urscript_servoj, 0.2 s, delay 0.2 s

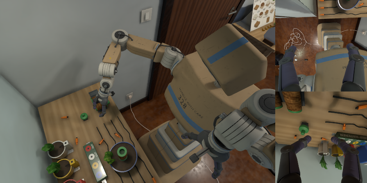R joints 102 56 -108 108 -60 -15 41, 474 -344 149, 43 6 -90, -14 99 0, 51, tips 0 -34 146, 0 34 147. L joints 168 16 -116 106 -69 70 -94, 262 158 458, 0 0 -100, 0 -100 0, 126, tips 0 75 146, 0 -74 147. Torso joints 487. Base. Camera 520 142 1003, -32 -47 -82, -85 52 4
servoj([1.7753, 0.9809, -1.8857, 1.8919, -1.0480, -0.2665, 0.7240]) # right
rq_move(153) # right
set_thumb([0.000, -0.034, 0.146]) # right
set_index([0.000, 0.034, 0.147]) # right
servoj([2.9333, 0.2740, -2.0193, 1.8506, -1.2010, 1.2171, -1.6352]) # left
rq_move(0) # left
set_thumb([0.000, 0.075, 0.146]) # left
set_index([0.000, -0.074, 0.147]) # left
set_torso([0.487])
set_base([0.000, 0.000, 0.0000])

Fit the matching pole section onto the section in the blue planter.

servoj([1.7773, 0.8775, -1.9356, 1.6279, -1.2628, -0.0805, 0.6927]) # right
set_thumb([0.000, -0.033, 0.146]) # right
set_index([0.000, 0.034, 0.146]) # right
set_base([0.000, 0.000, 0.0001])
